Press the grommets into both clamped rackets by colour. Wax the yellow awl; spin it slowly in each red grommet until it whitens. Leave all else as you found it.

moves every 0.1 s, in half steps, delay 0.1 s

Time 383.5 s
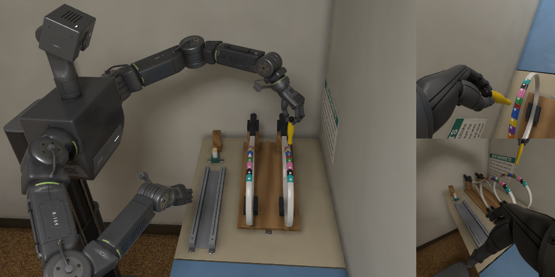C533 R456699471466580550587506549081t513490603i518589604m503590605r489590602l476588586e413661372 L558663518503600503431500572010t512473604i519450605m504451605r491464547l482465543e478620572

L496506501501406498500
L492506504500370500500
L493506502499358497500e500430460
L497506501499366496500
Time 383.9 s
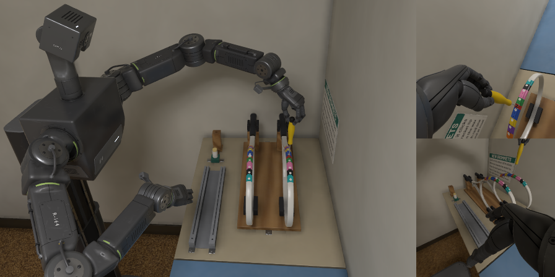C533 R456699471466580550587506550081t513490603i518589604m503590605r489590602l476588586e413661372 L558663518502600503414500552010t512472604i519450605m504451605r491464547l482465543e477615573

L502506501499440496500
L504506501501526498500
L501506504500596500500
L500506506500630500500
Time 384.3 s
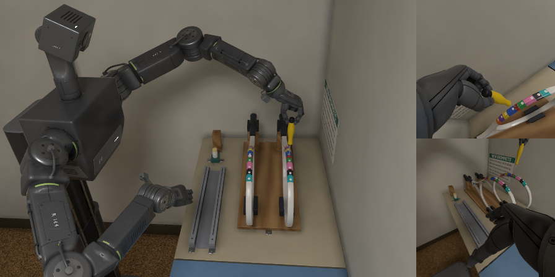C533 R456699470466580550587506550081t513490603i518589604m503590605r489590602l476588586e413661372 L558663517502600504400502506010t512472604i519450605m504451605r491464547l482465543e477609569

L501506509499642497500
L504506506495640496500e521574482
L504506501495606496500
hold
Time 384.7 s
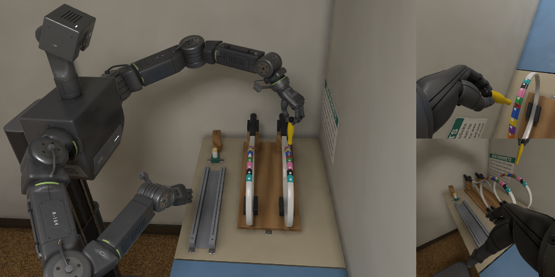C533 R456699471466580550587506549081t513490603i518589604m503590605r489590602l476588586e413661372 L558663518503600503431500572010t512473604i519450605m504451605r491464547l482465543e478619572

L497506497496530499500
L496506501
hold
hold
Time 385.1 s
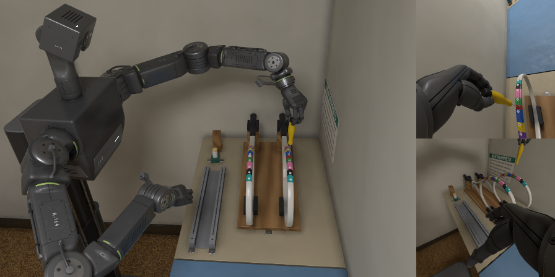C533 R456699470466580550587506550081t513490603i518589604m503590605r489590602l476588586e413661372 L558663517504600500453502588010t512472604i519449605m504451605r491464547l482465543e480622569

hold
L499506502500456500500
L499506502502412501500
L497506503502376501500e475430523
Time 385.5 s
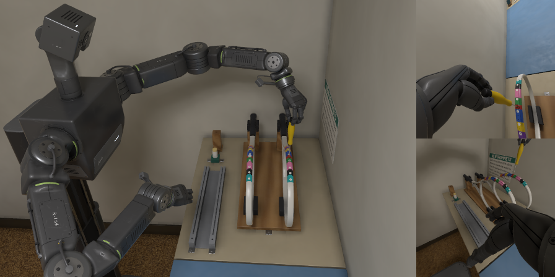C533 R456699471466580550587506550081t513490603i518589604m503590605r489590602l476588586e413661372 L559663518504600500450502587010t512472604i519449605m504451605r491464547l482465543e480622570

L493506502501362498500
L493506502499356497500
L497506501499354496500e513452436
L501506503501352496500
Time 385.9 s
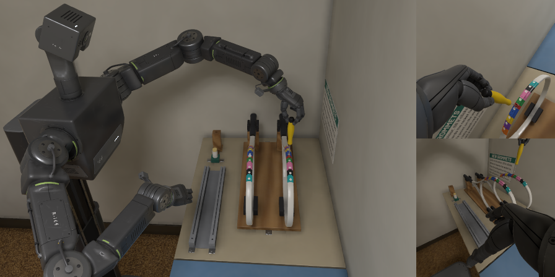C533 R456699471466580550587506550081t513490603i518589604m503590605r489590602l476588586e413661372 L558664518501600504406500535010t512473604i519450605m504451605r491464547l482465543e477611571

L501506503501366496500
L499506502501440496500
L499506502501526498500
L497506503500596500500e483522568
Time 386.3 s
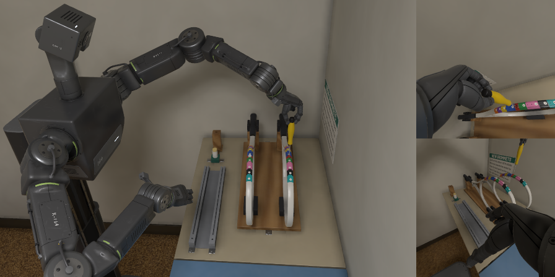C533 R456699470466580550587506550081t513490603i518589604m503590605r489590602l476588586e413661372 L558664518500600504405501468010t512472604i519450605m504451605r491464547l482465543e480607560

L497506508500632500500
L500506506499644497500
L502506505497648497500
L506506502497648497500
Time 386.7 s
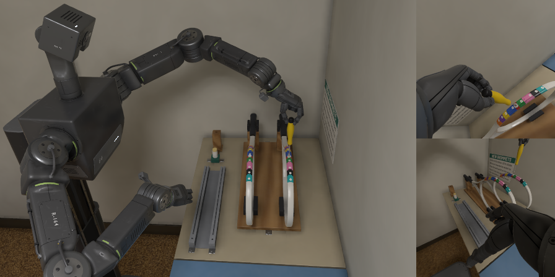C533 R456699471466580550587506550081t513490603i518589604m503590605r489590602l476588586e413661372 L557664518501600504401500515010t512473604i519450605m504451605r491464547l482465543e477611571

L506506502497642497500
L502506501495606496500
L498506499492564497500
L496506501494530498500
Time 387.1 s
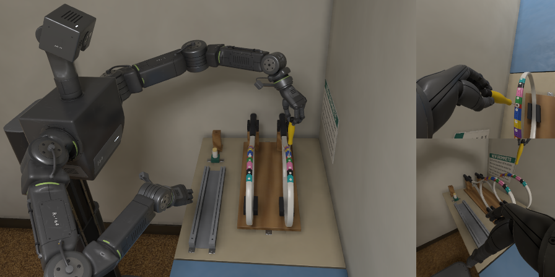C533 R456699471466580550587506549081t513490603i518589604m503590605r489590602l476588586e413661372 L559664518503600502445500583010t512472604i519449605m504451605r491464547l482465543e480622570

hold
hold
hold
hold
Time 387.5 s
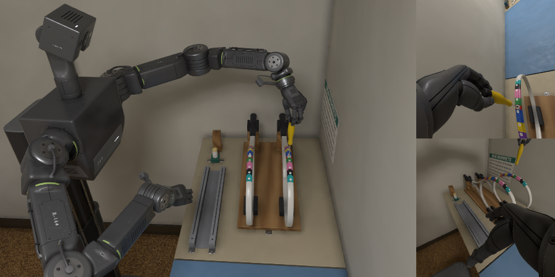C533 R456699471466580550587506550081t513490603i518589604m503590605r489590602l476588586e413661372 L558664518504600499456503590010t512472604i519449605m504451605r491464547l482465543e480624569

L499484502t503484494i498510496m501508496
L499462502t503486495i498509496e502476490
L499440502t503487496i499508497m500507497
L497424503t502488497i499506498m500505498
